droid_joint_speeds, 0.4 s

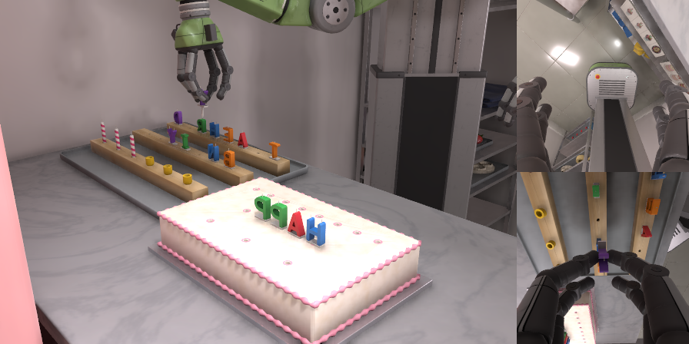R joints 70 -23 77 60 116 164 -93, 242 -531 170, 11 12 -99, -69 72 1, 5, tips 18 -10 147, 18 11 147, -18 19 147, -18 -19 147. L joints -20 -44 86 71 120 148 -130, 378 87 159, 0 0 -100, 0 -100 0, 126, tips 18 74 147, 18 -74 147, -18 -74 147, -18 74 147. Torso joints 814. Base. Camera 1308 -376 414, -93 -5 -36, -4 100 -1

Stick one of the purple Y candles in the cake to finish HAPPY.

[-0.60, 0.36, -0.41, 0.16, 0.00, 0.04, 0.59, 1.00, 0.000, 0.000, 0.000, 0.000, 0.000, 0.000, 0.000, 0.000, 0.000, 0.000, 0.000, 0.000, 0.00, 0.00, 0.00, 0.00, 0.00, 0.00, 0.00, 0.00, 0.000, 0.000, 0.000, 0.000, 0.000, 0.000, 0.000, 0.000, 0.000, 0.000, 0.000, 0.000, 0.000, 0.000, 0.000, 0.000]
